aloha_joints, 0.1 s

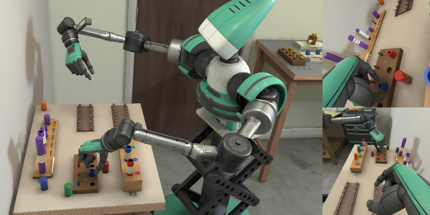R joints 97 49 -65 57 127 -102 -26, 530 -270 186, -48 31 -82, 53 85 0, 21, tips 15 22 124, 15 72 126, 7 43 74, -10 40 66, -22 39 60. L joints 87 36 -70 73 89 -59 -33, 657 115 41, 18 3 -98, -46 88 -6, 13, tips 15 -27 124, 15 -67 125, 6 -43 74, -10 -40 66, -21 -39 60. Torso joints 220. Base. Camera 956 1001 843, -45 -73 -51, -88 47 9
[1.511, 0.628, -1.227, 1.281, 1.549, -1.034, -0.576, 0.13, 0.015, -0.027, 0.124, 0.015, -0.067, 0.125, 0.006, -0.043, 0.074, -0.010, -0.040, 0.066, -0.021, -0.039, 0.060, 1.697, 0.861, -1.136, 1.001, 2.208, -1.782, -0.452, 0.22, 0.015, 0.022, 0.124, 0.015, 0.072, 0.126, 0.007, 0.043, 0.074, -0.010, 0.040, 0.066, -0.022, 0.039, 0.060, 0.220, 0.000, 0.000, 0.000]

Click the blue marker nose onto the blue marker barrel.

[1.503, 0.630, -1.251, 1.278, 1.557, -1.005, -0.583, 0.06, 0.016, -0.034, 0.123, 0.015, -0.061, 0.124, 0.006, -0.043, 0.073, -0.010, -0.040, 0.064, -0.021, -0.039, 0.058, 1.693, 0.862, -1.137, 1.001, 2.208, -1.780, -0.455, 0.22, 0.015, 0.022, 0.124, 0.016, 0.073, 0.125, 0.007, 0.043, 0.074, -0.010, 0.040, 0.065, -0.021, 0.039, 0.060, 0.221, 0.000, 0.000, 0.000]
